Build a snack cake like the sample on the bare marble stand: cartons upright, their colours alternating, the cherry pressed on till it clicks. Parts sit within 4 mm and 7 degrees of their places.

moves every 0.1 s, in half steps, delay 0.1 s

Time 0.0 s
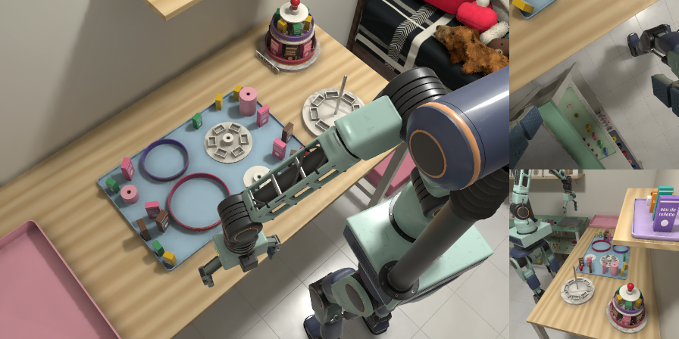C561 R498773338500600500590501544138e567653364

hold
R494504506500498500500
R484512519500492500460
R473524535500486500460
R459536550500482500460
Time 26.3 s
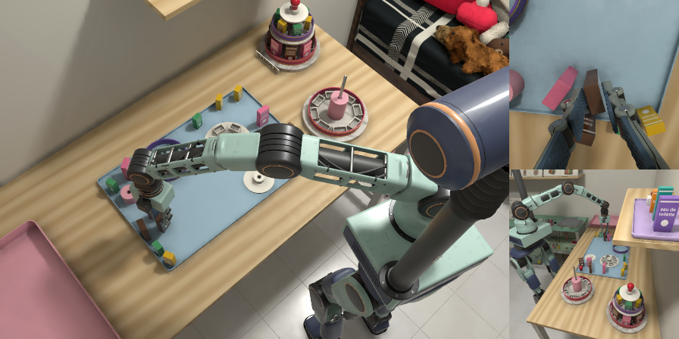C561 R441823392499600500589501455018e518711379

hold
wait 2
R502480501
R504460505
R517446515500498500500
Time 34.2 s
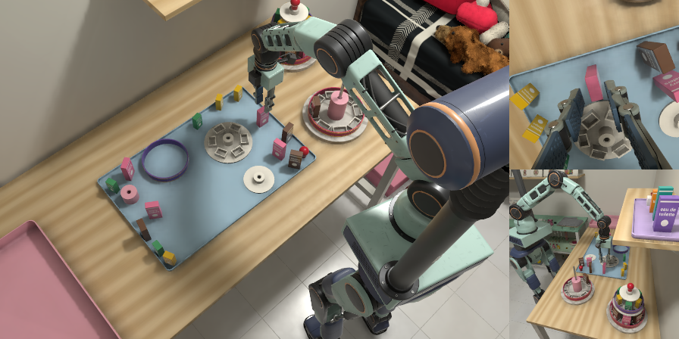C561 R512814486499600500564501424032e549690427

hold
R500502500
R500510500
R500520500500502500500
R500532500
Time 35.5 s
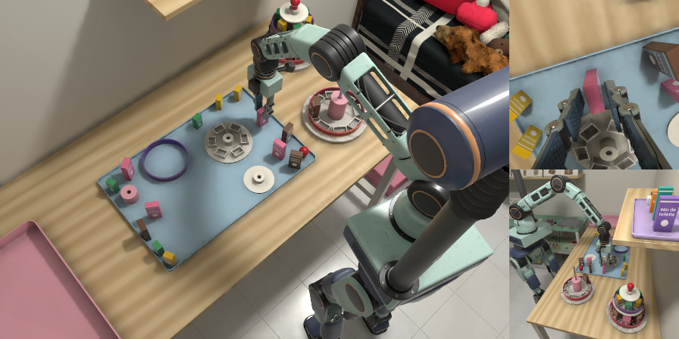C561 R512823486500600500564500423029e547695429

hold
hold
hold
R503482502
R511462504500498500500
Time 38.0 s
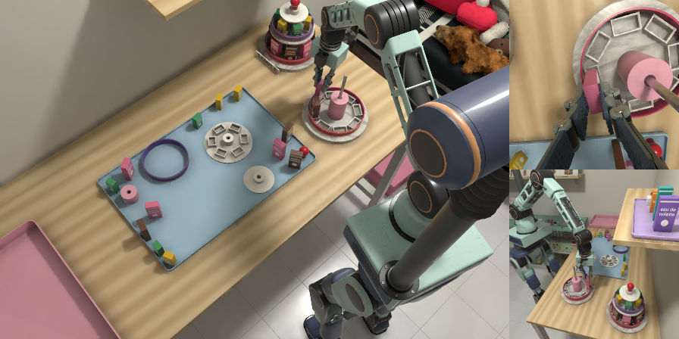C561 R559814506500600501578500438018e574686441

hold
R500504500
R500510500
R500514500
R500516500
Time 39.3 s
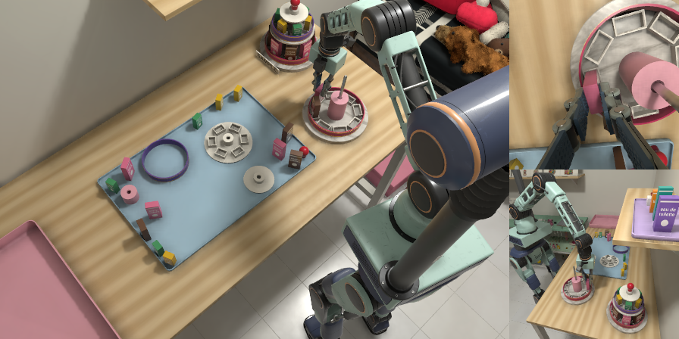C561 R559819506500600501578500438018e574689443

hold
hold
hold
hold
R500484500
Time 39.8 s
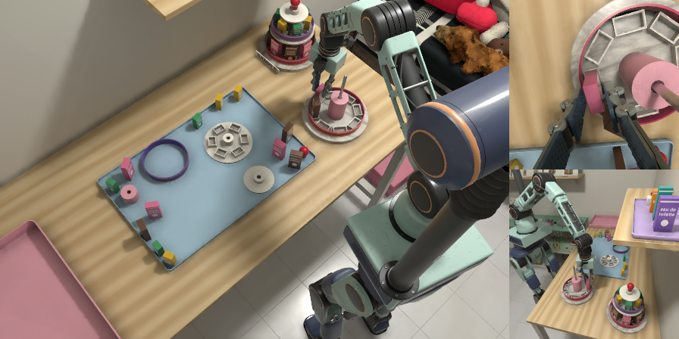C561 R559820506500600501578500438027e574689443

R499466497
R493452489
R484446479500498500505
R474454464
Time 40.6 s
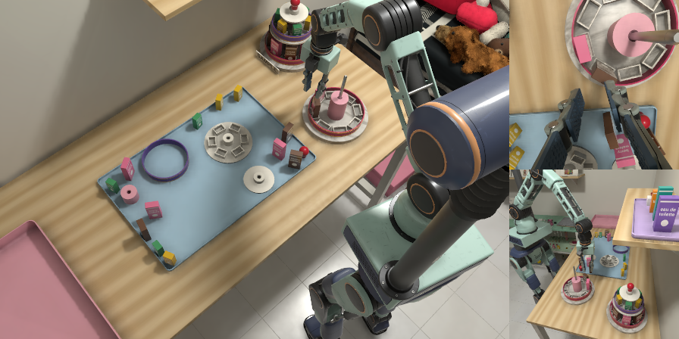C561 R548805491500600501580501440032e569675430

R442494420498496499500
R447500428
R455508439499498502500
R465524452499498502500
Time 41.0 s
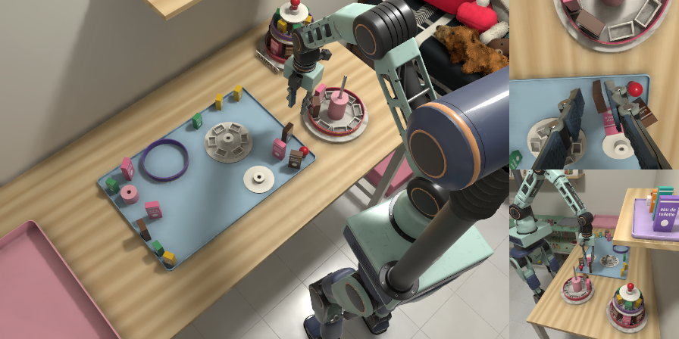C561 R536805475500600501581501441032e564671421

R473538463
R483542478
R493536489
R498518496
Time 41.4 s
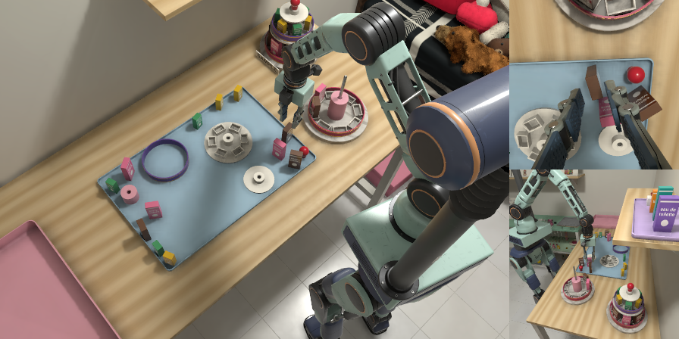C561 R532813470500600500581500442032e560674422

R498506499500498500500
hold
hold
R502508501
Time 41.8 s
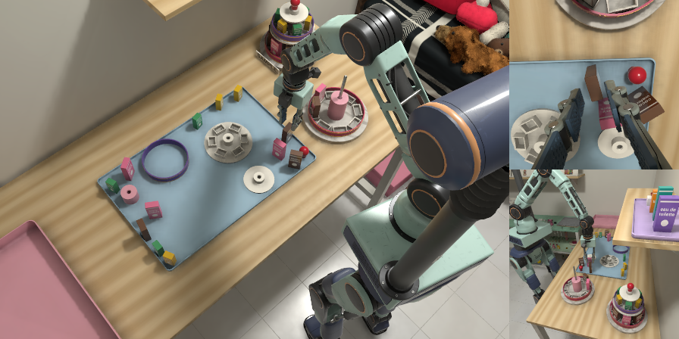C561 R532814469500600500582500442032e559675422

R502520501499498502500
R500532500
R500538500
R500530500
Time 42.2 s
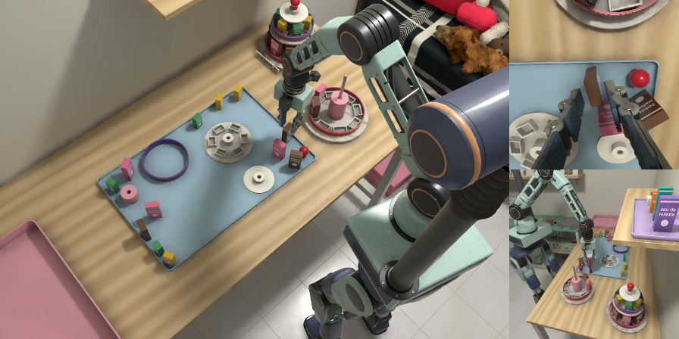C561 R532820469499600500582501443032e558679425

R500518500
R499508502
hold
hold
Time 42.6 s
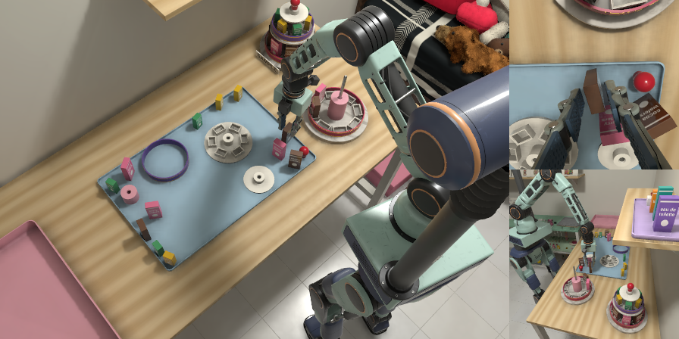C561 R532823470499600500582501443032e557680426

R500498500500500500485
hold
hold
hold
hold
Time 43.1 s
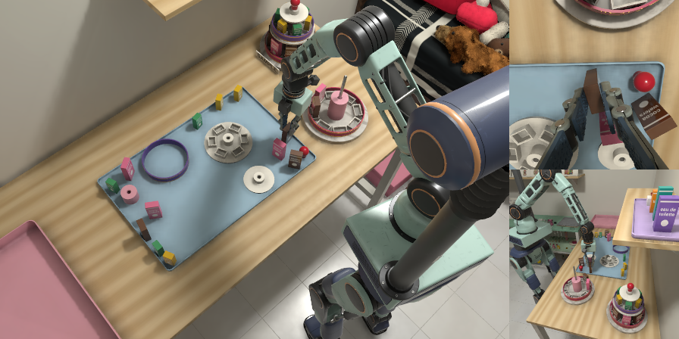C561 R532823470499600500582501443018e557680426

hold
R501482498
R503460499
R514442496500496500500
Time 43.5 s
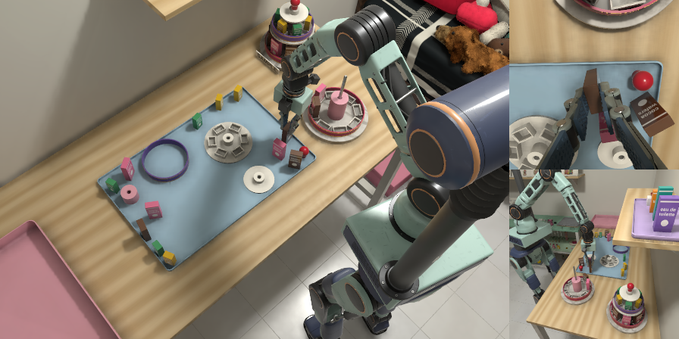C561 R532818470499600500582501443018e559677424

R529440489500492500500
R551448484500486500500
R572462480498480499500
R589468482498476499500
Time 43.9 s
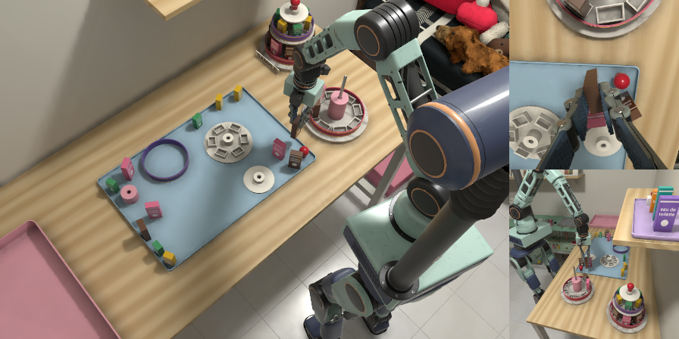C561 R543807466499600500588501452018e568667419

R599470488500474500500
R604470500500472500500
R599472516498472499500
R595472535499472497500
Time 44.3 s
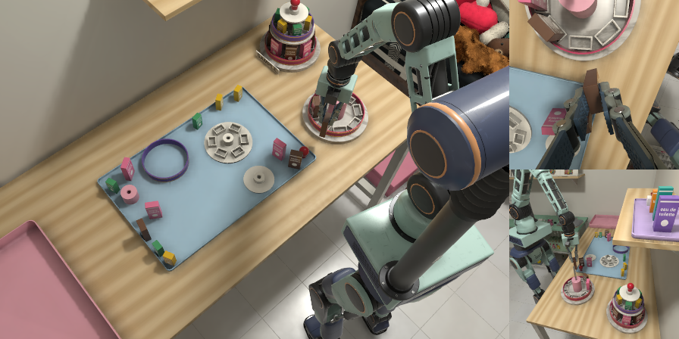C561 R565801466499600500596501471018e583660417

R589472550499472497500
R578472564498472499500
R568474574500472500500
R555486581501472498500
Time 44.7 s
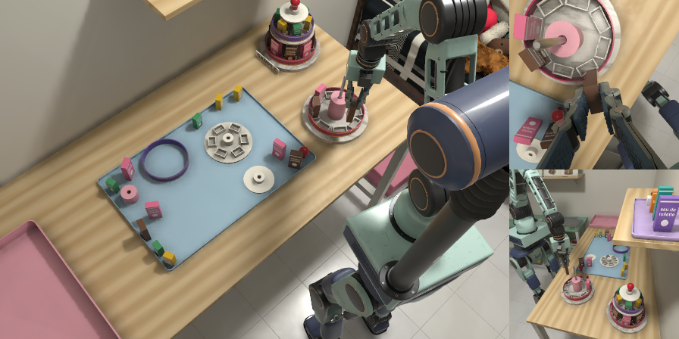C561 R583795480499600500600501492018e594660421

R543502578501474498500
R531524566501480498500
R523544553501486498500
R512564535500490500500
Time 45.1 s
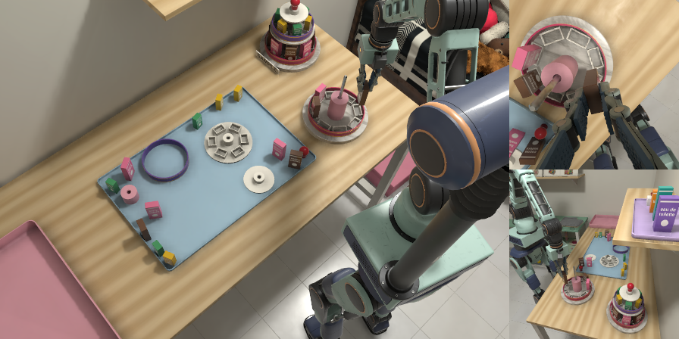C561 R590799494500600499600500508018e597668432

R505574519502494501500
R504562509
R501544505
R501522503
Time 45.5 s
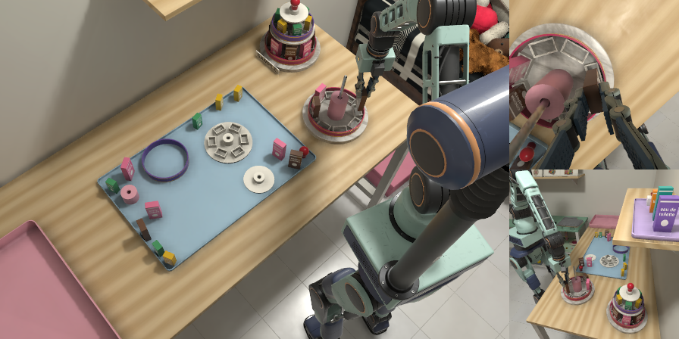C561 R591812497500600500599500511018e598676440

hold
hold
hold
R498506499
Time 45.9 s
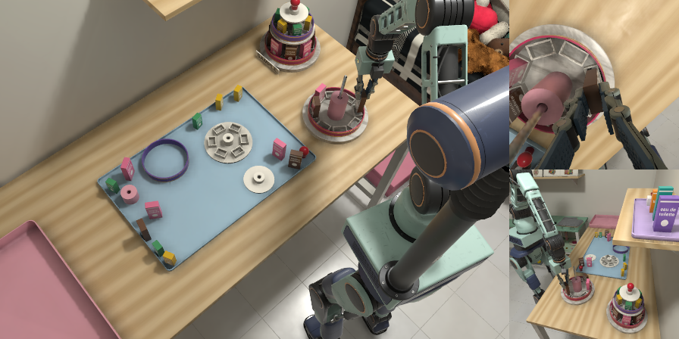C561 R591813497500600500599500511018e598676441

R498510499500498500500
R498514499
R500516500
R500518500
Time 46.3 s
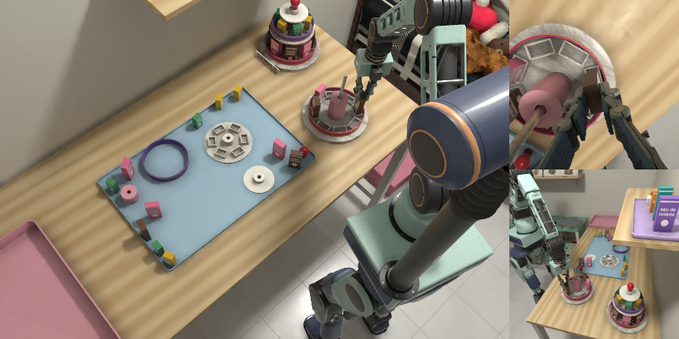C561 R591816497500600500599500512018e597678442

R500516500
R500512500
R500508500
hold
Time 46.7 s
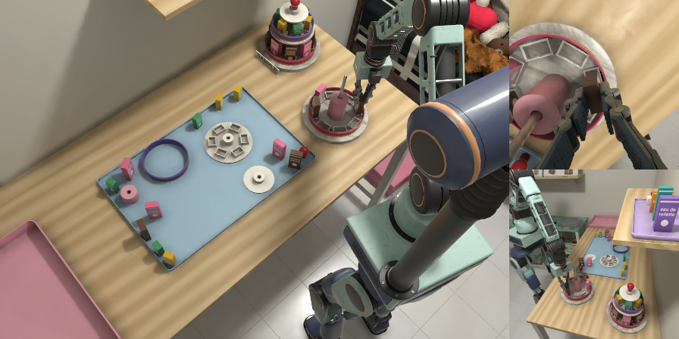C561 R591819497500600500599500512018e597680443

hold
R500502500500500500509
hold
hold
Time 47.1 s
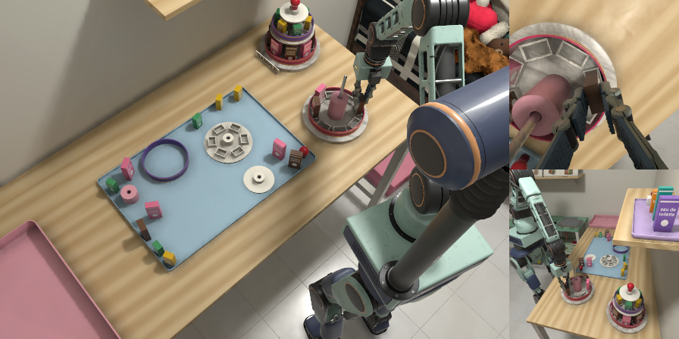C561 R591819497500600500599500512027e597680443

hold
hold
hold
R500482500
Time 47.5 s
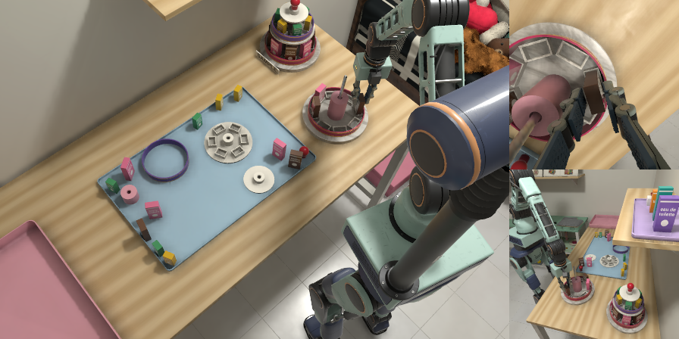C561 R591819497500600500599500512027e597680443

R500462500
R499442497
R497432489499498502500
R492436474499494502500
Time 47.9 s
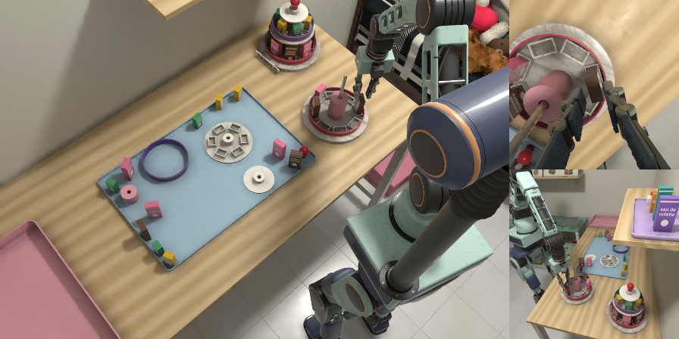C561 R591808496499600500599501512027e598673437

R486452457498488499505
R477472440498482499500
R471490427500480500500
R461500420500478500500
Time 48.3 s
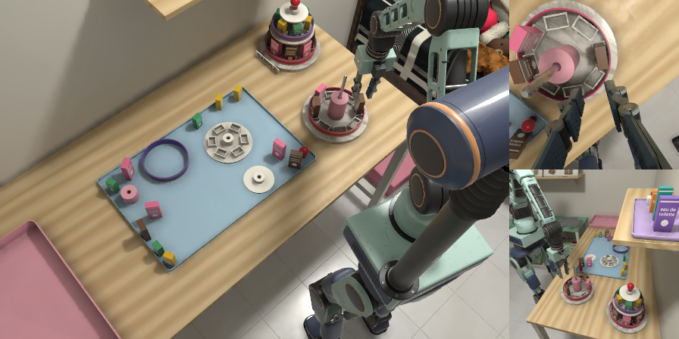C561 R586801484499600500597501524032e597664428

R448504414500474500500
R439506418498472499500
R433506424498472499500
R425504433500474500500
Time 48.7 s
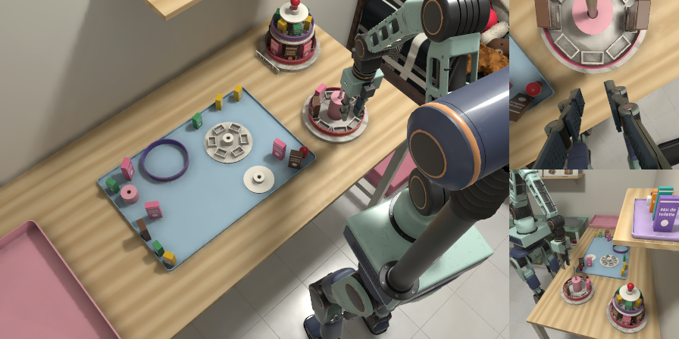C561 R573802466500600500590500543032e592659420

R418504443500474500500
R409506454499474502500
R405506465497474501500
R403504476498474499500
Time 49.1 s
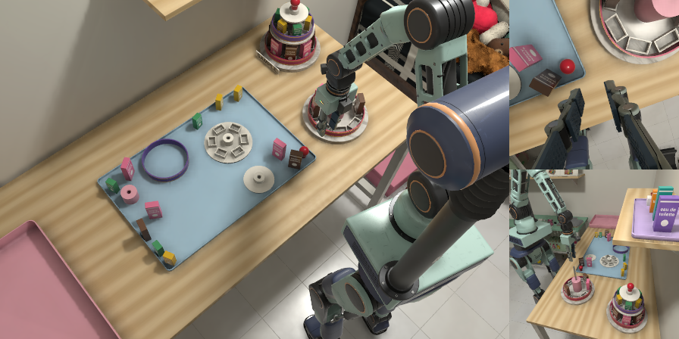C561 R554803456500600500580500560032e583659417

R401506487500474500500
R404508495501476503500e461524515
R412512500499478502500e466528519
R429526503500480500500
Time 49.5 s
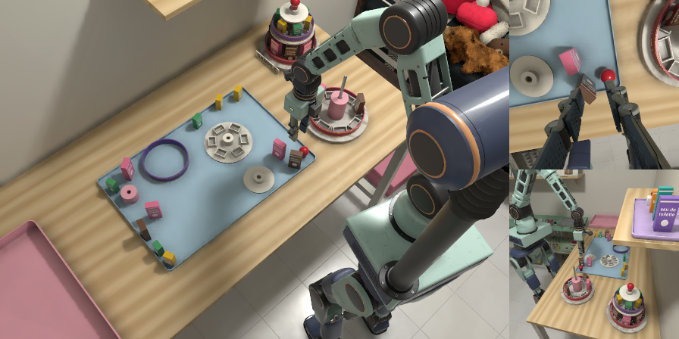C561 R533805454500600500567500574032e573665419

R449540505502486501500
R471542506501492503500
R488534505
R497520501
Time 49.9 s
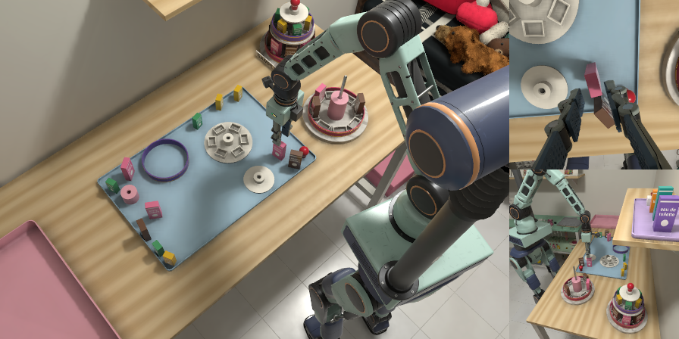C561 R525813455500600500562500579032e566672424

hold
hold
hold
R501510503
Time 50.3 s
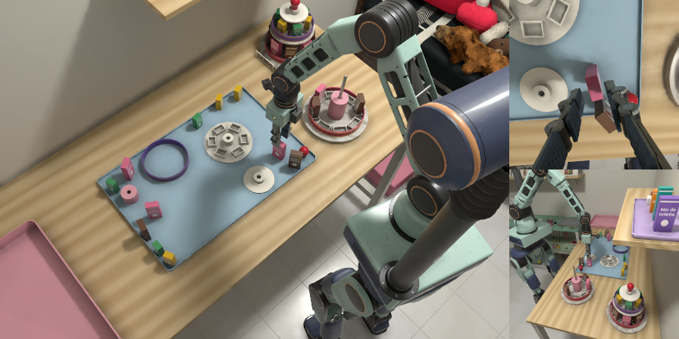C561 R525814455499600500562500579032e566672424

R499520502
R500532500
R500538500
R500532500
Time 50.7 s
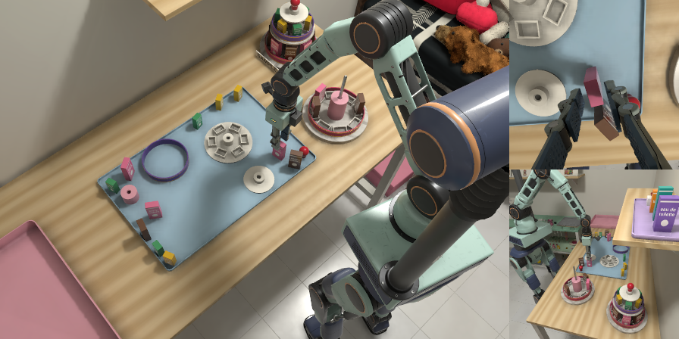C561 R525820455499600500562500579032e563676427

R500518500
R500508500
R500502500
hold
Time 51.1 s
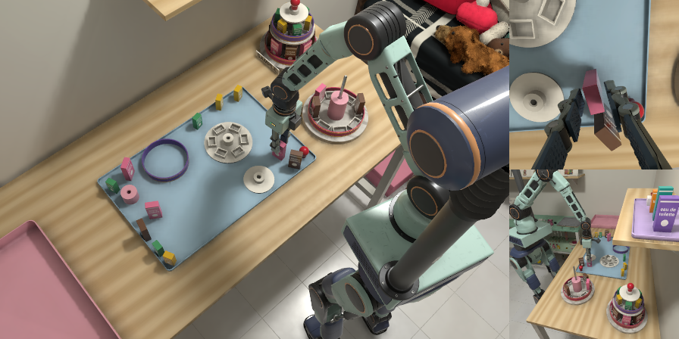C561 R525823455499600500562500579032e562678428

R500500500500500500485
hold
hold
hold
hold
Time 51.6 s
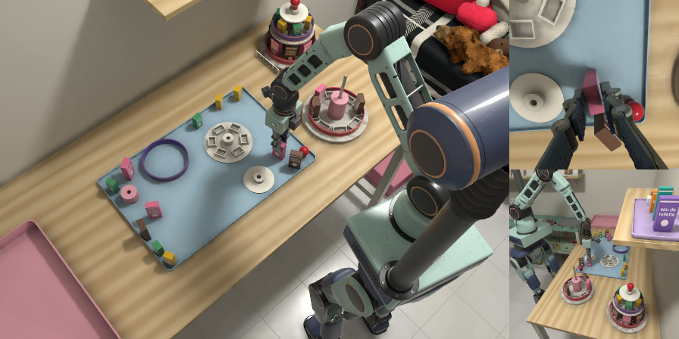C561 R525823455499600500562500579018e562678428

hold
R500482500
R500462500
R500438500
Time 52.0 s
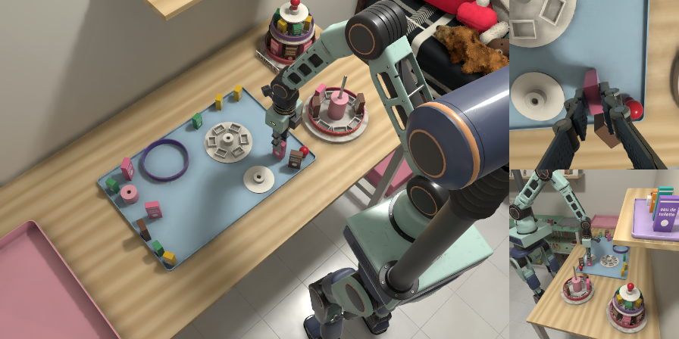C561 R525819455499600500562500579018e564675426

R503424499
R509424505
R520434514
R533452524
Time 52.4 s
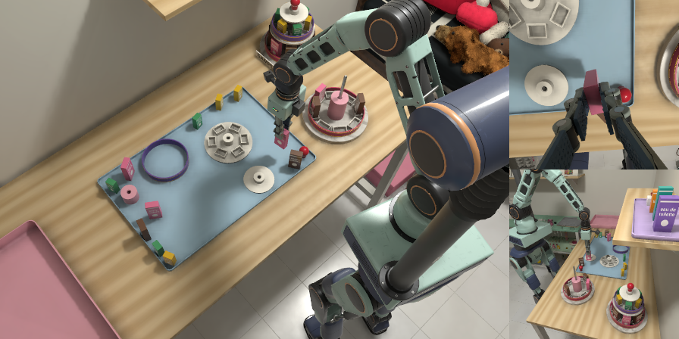C561 R527803456499600501562500579018e572666420

R545468533
R558490543
R570506550
R574516555
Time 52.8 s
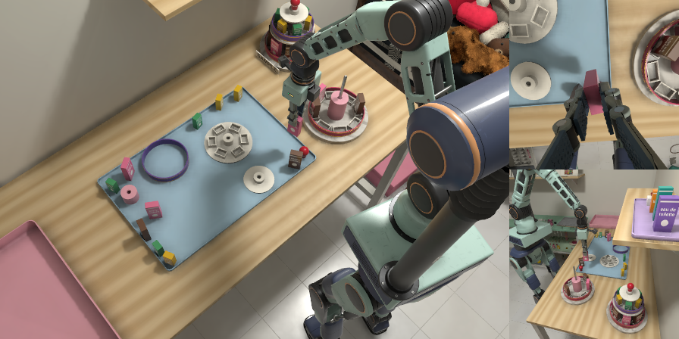C561 R540800465499600500562500579018e580664422

R578518557
R576520556501502498500
R569522549
R554532538
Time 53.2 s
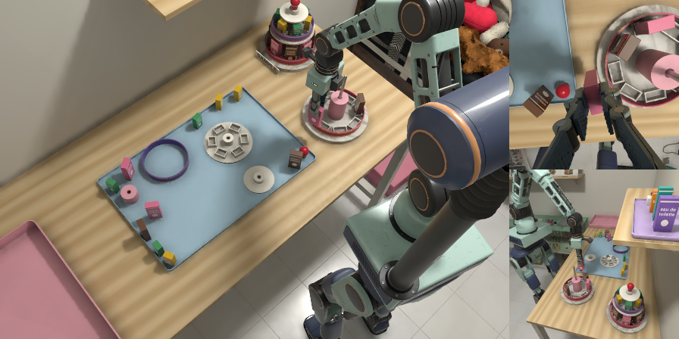C561 R556804477500600500563500578018e587667429

R539542528
R521542515
R509534508
R501518503
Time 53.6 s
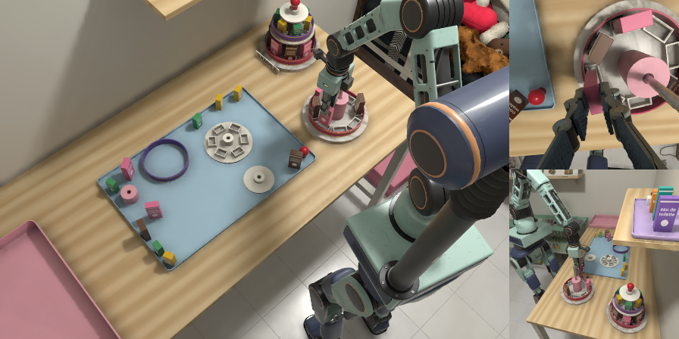C561 R562813481500600500563500578018e588672435

hold
hold
hold
R501504498
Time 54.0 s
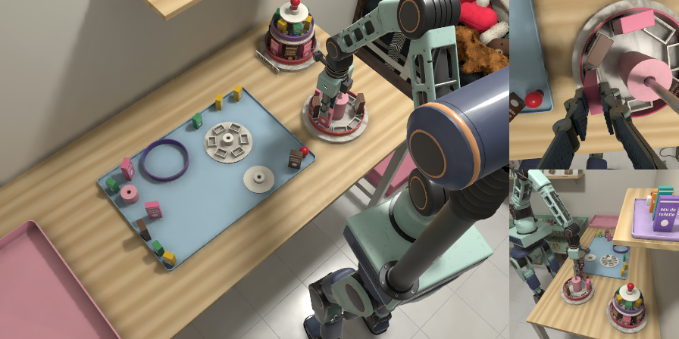C561 R562814481500600501562500578018e588673435

R499510497502498501500
R498516499
R500518500
R500518500
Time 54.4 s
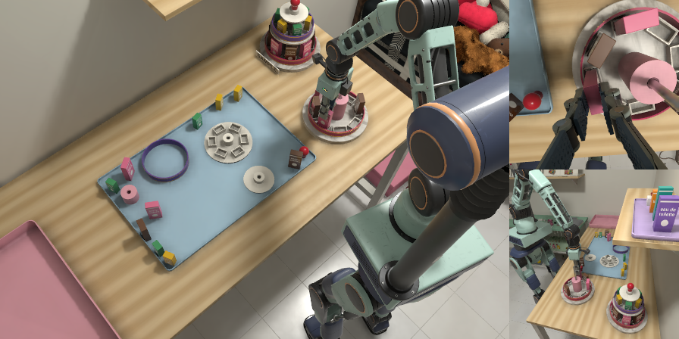C561 R562817481499600501562499579018e587674437

R500516500
R500512500
R500508500
hold
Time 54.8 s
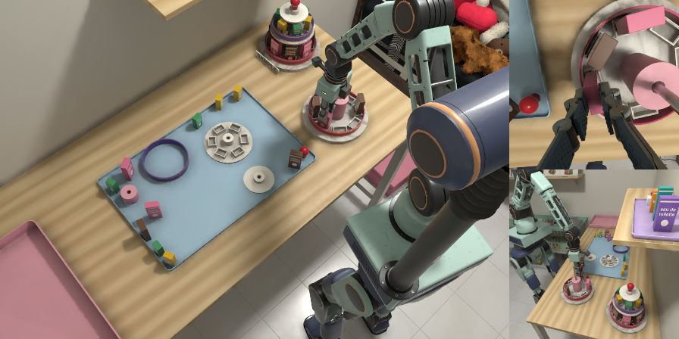C561 R562819481499600501562499579018e587676438

hold
R500502500500500500509
hold
hold
